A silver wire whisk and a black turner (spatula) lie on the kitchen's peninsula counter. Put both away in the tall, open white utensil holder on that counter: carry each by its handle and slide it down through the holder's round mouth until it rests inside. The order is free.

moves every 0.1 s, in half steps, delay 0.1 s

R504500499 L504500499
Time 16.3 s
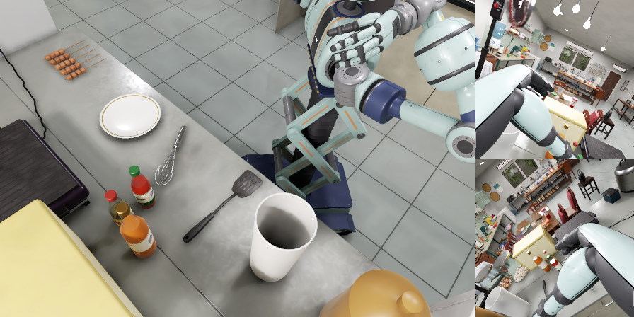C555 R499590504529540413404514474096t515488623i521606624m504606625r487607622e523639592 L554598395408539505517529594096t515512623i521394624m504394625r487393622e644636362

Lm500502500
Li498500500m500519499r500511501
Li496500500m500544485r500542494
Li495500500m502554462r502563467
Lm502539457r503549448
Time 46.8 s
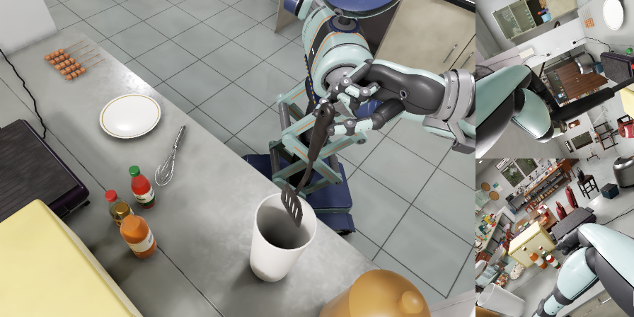C555 R499603504529540413404514474096t515488623i521606624m504606625r487607622e523651592 L534579325411523461540499408009t517470624i517437625m507455563r490457556e622621365

L491538489
L489566486
L493586491
L495600496
L497604500500498500500
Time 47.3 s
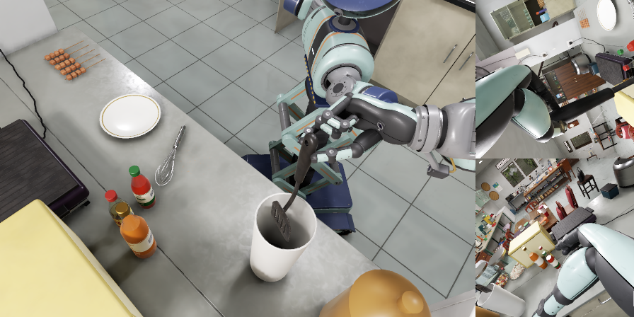C555 R498603504529540413404514474096t515488623i521606624m504606625r487607622e523651592 L530598322411523461540500408009t517470624i517437625m507455563r490457556e630635360

L494604499500498497500
L493604498500498497500
L490604497500498497500
L489602496501498494500
L488600494501498494500
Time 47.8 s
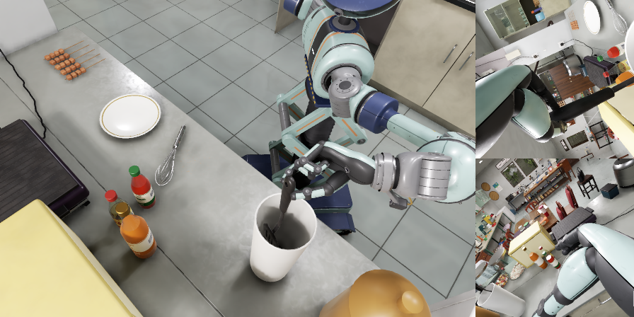C555 R498603504529540413404514474096t515488623i521606624m504606625r487607622e523651592 L527626321412525459542499409009t517470624i517437625m507455563r490457556e639650359

L487594493502498496500
L488574494502498496500
L492550496
L499526498500500497500
hold
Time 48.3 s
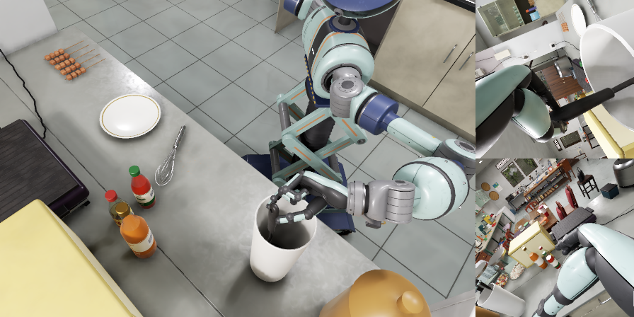C555 R498603504529540413404514474096t515488623i521606624m504606625r487607622e523651592 L524644320414528458543499410009t517470624i517437625m507455563r490457556e641655358

hold
hold
L503512500
L503526500
L503536500
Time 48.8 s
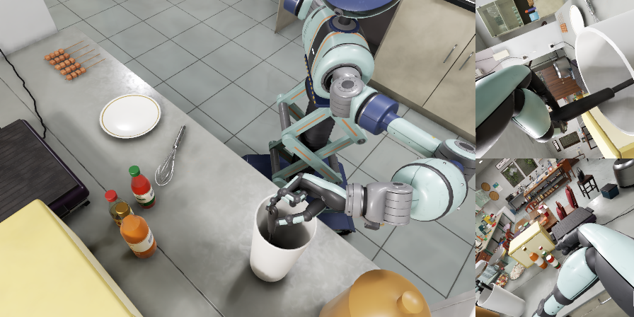C555 R499603504529540413404514474096t515488623i521606624m504606625r487607622e523651592 L524647320414528458543499410009t517470624i517437625m507455563r490457556e642656359

L503542500
L504542502
L504542502
L504536499
L503530500
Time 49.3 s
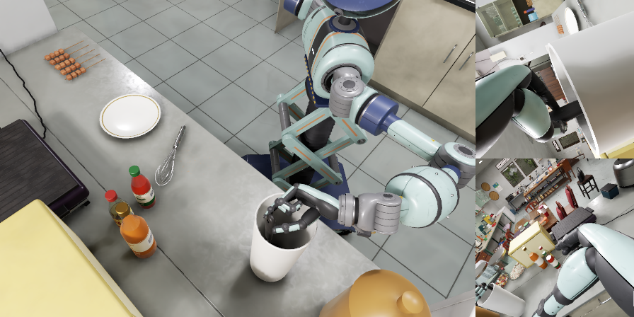C555 R499603504529540413404514474096t515488623i521606624m504606625r487607622e523651592 L524658320414528458543499410009t517470624i517437625m507455563r490457556e644661359

L503518500
hold
hold
hold
Lt501486496i501515495
